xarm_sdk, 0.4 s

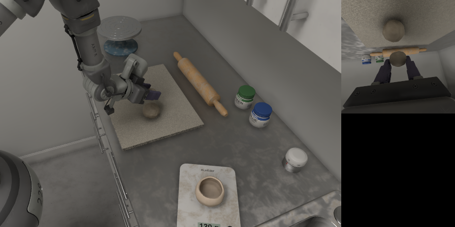R 549 219 127, 77 28 -57, -34 94 0, 41. Camera 297 -442 756, 31 62 -72, 92 -40 5
arm.set_servo_cartesian([549.0, 218.8, 127.3, 180.0, 55.1, -159.9])
arm.set_gripper_position(367)

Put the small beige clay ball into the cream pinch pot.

arm.set_servo_cartesian([561.8, 90.0, 130.8, 180.2, 54.9, -173.3])
arm.set_gripper_position(344)
